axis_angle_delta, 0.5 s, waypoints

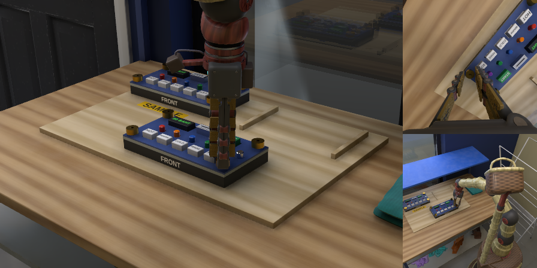R 575 238 77, 1 7 -100, 55 83 6, 29. Base. Camera -6 -603 589, 49 76 -42, 83 -55 -3

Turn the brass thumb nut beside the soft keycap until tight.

position: 0.1 0.0 -0.1; rotation: -0.01 -0.07 1.00 69.7
base: 0.0 0.0 0.0
